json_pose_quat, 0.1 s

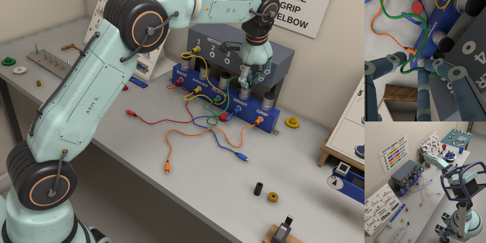R 598 -155 191, 27 -1 -96, 96 1 27, 23, tips 0 -40 146, 9 2 147, -9 1 147. Base. Camera -253 -500 729, 63 44 -64, 62 -78 8
{"arm": {"position": [0.598, -0.155, 0.191], "rotation": [0.098, 0.698, 0.703, 0.092], "gripper": 0.023, "thumb": [0.000, -0.040, 0.146], "index": [0.009, 0.002, 0.147], "middle": [-0.009, 0.001, 0.147]}, "base": [0.000, 0.000, 0.000]}

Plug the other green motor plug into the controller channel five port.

{"arm": {"position": [0.608, -0.156, 0.190], "rotation": [0.099, 0.698, 0.703, 0.093], "gripper": 0.019, "index": [-0.008, 0.001, 0.139], "middle": [0.006, 0.001, 0.140]}}
